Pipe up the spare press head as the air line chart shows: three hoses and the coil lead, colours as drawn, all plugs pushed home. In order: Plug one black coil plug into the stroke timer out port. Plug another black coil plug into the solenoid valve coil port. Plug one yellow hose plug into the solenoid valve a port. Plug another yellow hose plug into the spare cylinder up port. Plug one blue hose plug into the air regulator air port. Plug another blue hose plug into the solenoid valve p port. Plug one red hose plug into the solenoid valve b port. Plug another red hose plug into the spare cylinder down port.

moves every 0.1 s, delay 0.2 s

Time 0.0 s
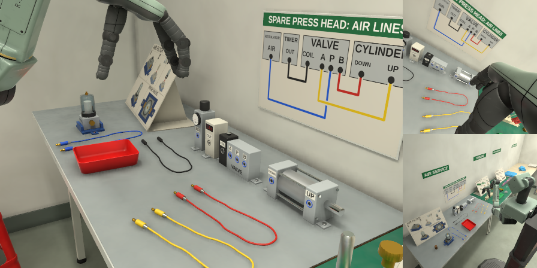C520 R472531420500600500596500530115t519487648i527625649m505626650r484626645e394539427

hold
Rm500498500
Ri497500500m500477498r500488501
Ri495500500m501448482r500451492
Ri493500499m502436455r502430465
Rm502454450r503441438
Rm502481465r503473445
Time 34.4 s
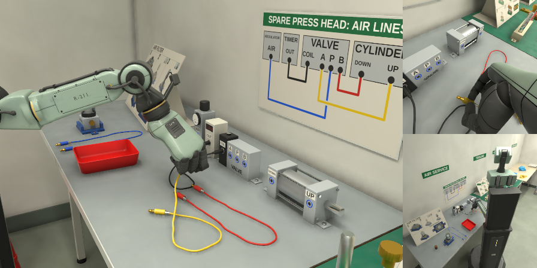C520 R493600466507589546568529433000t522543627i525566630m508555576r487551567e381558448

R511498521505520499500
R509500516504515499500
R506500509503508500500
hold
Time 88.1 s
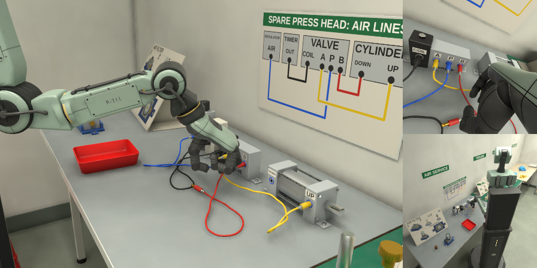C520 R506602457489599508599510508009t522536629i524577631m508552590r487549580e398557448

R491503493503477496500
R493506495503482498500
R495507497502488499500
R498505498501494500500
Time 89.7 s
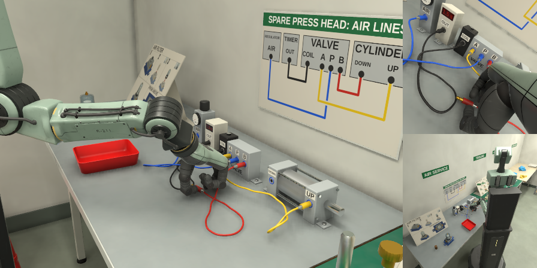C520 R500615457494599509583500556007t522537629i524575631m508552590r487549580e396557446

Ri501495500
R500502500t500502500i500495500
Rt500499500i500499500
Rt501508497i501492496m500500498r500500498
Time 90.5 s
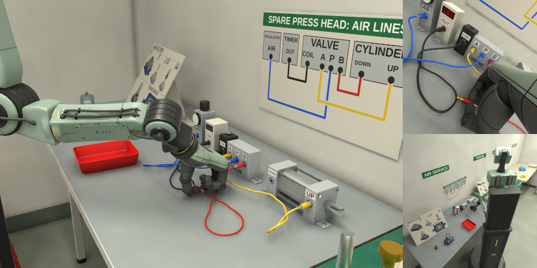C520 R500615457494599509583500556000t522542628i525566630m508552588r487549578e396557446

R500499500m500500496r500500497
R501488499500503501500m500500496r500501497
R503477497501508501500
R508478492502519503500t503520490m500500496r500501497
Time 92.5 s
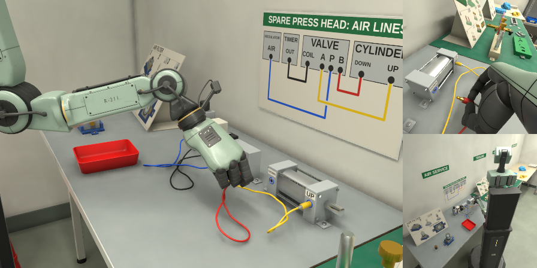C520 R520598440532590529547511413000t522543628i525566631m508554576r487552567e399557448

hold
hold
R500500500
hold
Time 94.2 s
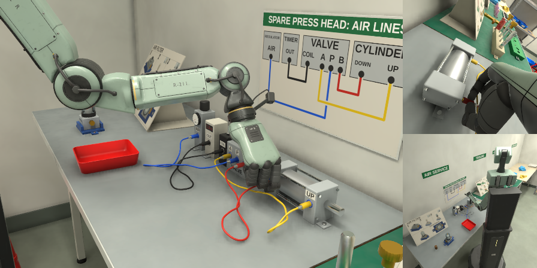C520 R535606447504599515534513407000t521544628i525566631m508554576r487552567e433545455

hold
R504499503500501500500
R507499505500503500500
R508499506499503500500
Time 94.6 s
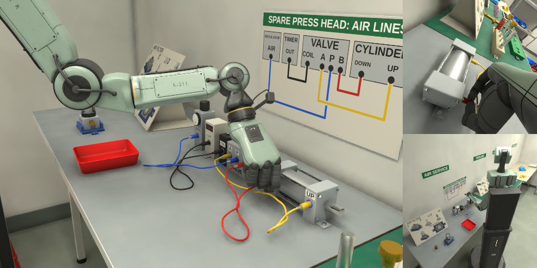C520 R535606447504599515534513407000t521544628i525566631m508554576r487552567e433545455

R509499506499503500500
R510499507500503500500
R511498509500503500500
R513498510500503500500
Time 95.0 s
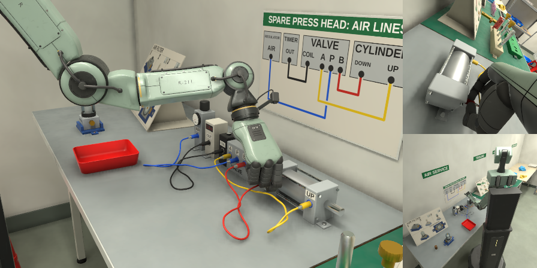C520 R537606448504599514529512405000t520544628i525567631m508554576r487552567e437543456

R514498510500503500500
R511499509
hold
R509498507500499499500
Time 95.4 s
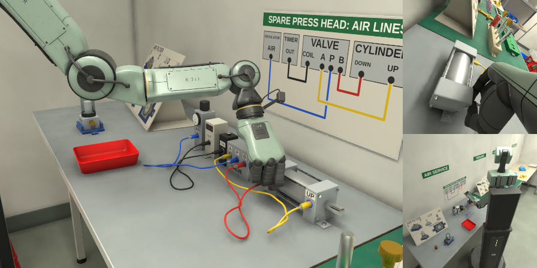C520 R539605449503599513524512404000t516545627i525567631m508554576r487552567e441540457

hold
R508499507
R502500502500500500500
R497501498t507513493i503484491
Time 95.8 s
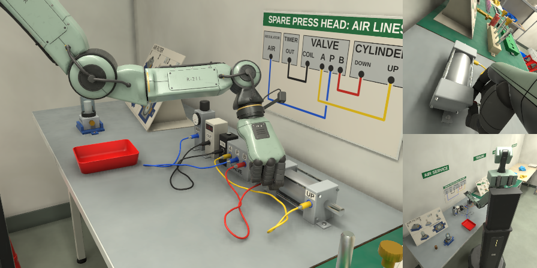C520 R539605449504599513523512403000t516545627i525567631m508554576r487552567e441540457

R496501498t502505498i501494498
R497501499500500501500t499500500i499500500
Ri500501500
R497502499t499500499
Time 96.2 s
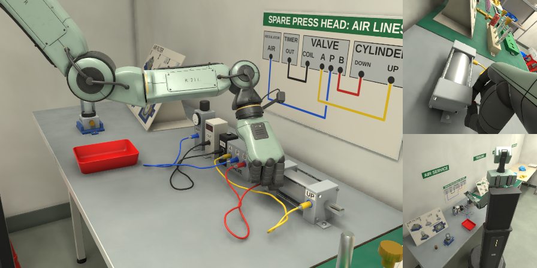C520 R538605449504599514523512403000t517544628i525567631m508554576r487552567e439541457

Rt499500499i500501499
R498501499t499498499i499503499
Rt502493501i499508500m500499504r500499503
R500500500t505490502i499510499m500498508r500499506
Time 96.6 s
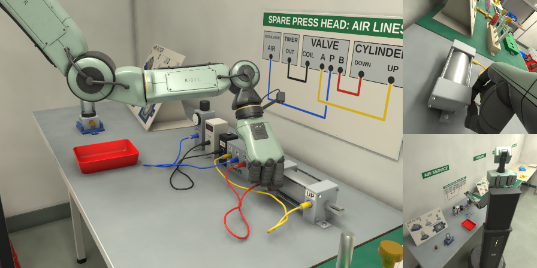C520 R538605449504599514523513403000t516543628i525569631m508554576r487552567e439541457

Rt505494501i499506500m500498509r500499506
Rt504499500i500501500m500499508r500499507
Rm500500506r500499506
Ri500499500r500498505
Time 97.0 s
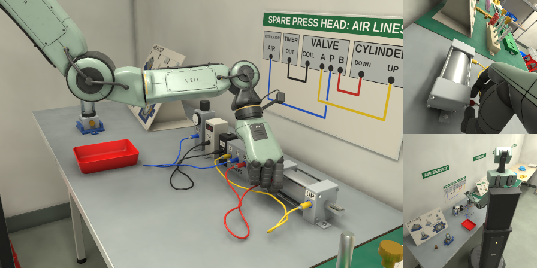C520 R538606449504599514523513403012t520534629i523578630m508552583r487550573e439541457

Rr500499503
hold
hold
R496491497m500500501
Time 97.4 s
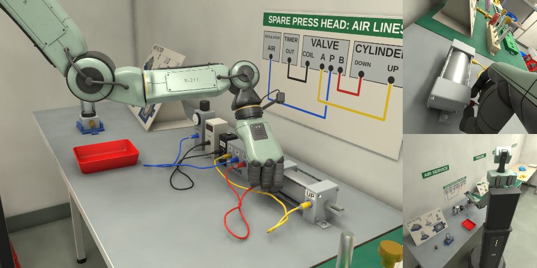C520 R538606449504599514523513403010t522536628i523577630m508552589r487548579e439541457

R490480493t501498500i500502500
R482474488t500494501i499506500
R476471484t500491501i499509500
R471470482t500493500
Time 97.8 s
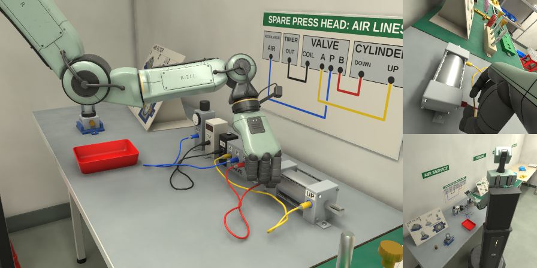C520 R535600447504599514523512403011t522535628i523578631m508552590r487549580e437543456

R469470481
R469472482
R471474484
R475477486
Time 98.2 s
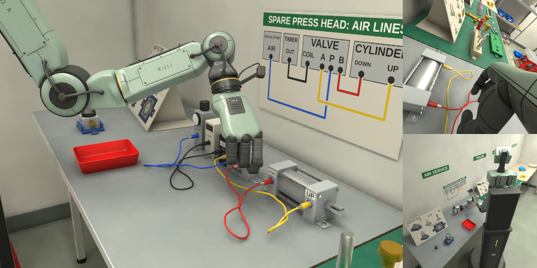C520 R522586439504599514523512403023t522527629i522586631m508552590r487549580e427548452

R479480488
R484484490
R489488493
R494494496
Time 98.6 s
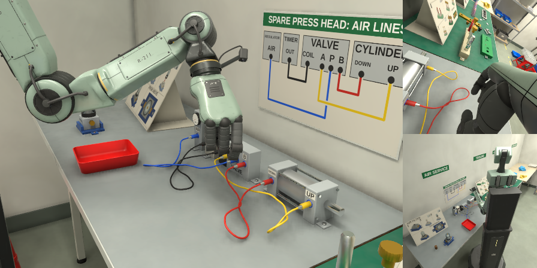C520 R511577433504599514523512403023t522527628i522586631m508552590r487549580e420551450

R498498499
hold
hold
hold
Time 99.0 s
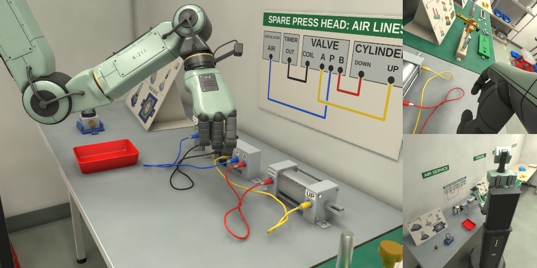C520 R509574432504599514523513403023t522527628i522586631m508552590r487549580e418552450

hold
hold
hold
hold
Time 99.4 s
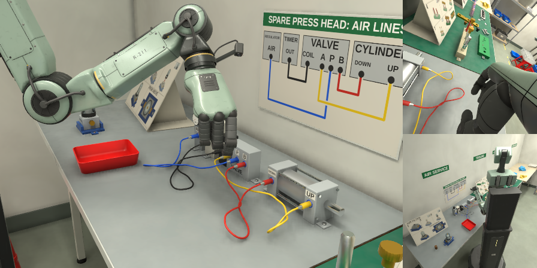C520 R509574432504599514523513403023t522527628i522586631m508552590r487549580e419552450

hold
hold
hold
hold
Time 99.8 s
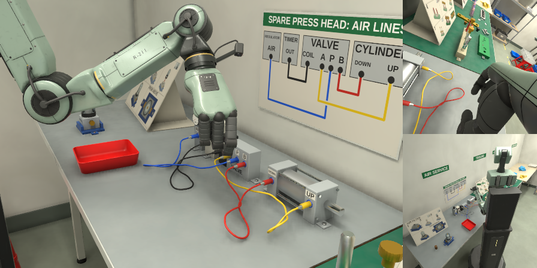C520 R509574432504599514523513403023t522527628i522586631m508552590r487549580e419552450

done
